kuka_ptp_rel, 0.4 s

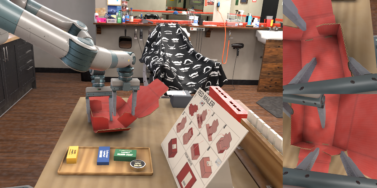R joints 62 24 -83 79 67 -81 -36, 637 -130 88, -3 0 -100, 100 1 -3, 79. L joints 66 19 -110 87 72 -41 -15, 535 -31 18, 0 -38 -92, -100 0 0, 99. Torso joints 867. Base. Camera 397 -1377 594, 24 92 -31, 97 -24 3

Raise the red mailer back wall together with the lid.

R: PTP_REL {A1 -1.18, A2 2.43, A3 -0.22, A4 6.60, A5 -1.16, A6 -0.56, A7 3.65}
R: GRIP(69.7)
L: PTP_REL {A1 -0.03, A2 -0.02, A3 0.04, A4 -0.12, A5 0.13, A6 -0.01, A7 -0.17}
L: GRIP(100.2)
